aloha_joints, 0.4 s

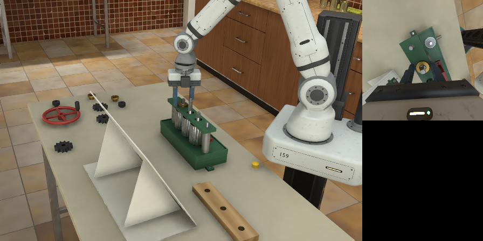R joints 78 20 120 0 39 -113, 151 -429 156, 0 0 -100, -57 82 0, 44. Torso joints 510. Base. Camera 1325 170 776, -79 -40 -47, -47 88 4
[1.362, 0.356, 2.101, -0.001, 0.685, -1.974, 0.40, 0.510, 0.000, 0.000, 0.000]

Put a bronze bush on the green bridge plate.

[1.384, 0.303, 2.045, -0.001, 0.796, -1.965, 0.40, 0.510, 0.000, 0.000, 0.000]
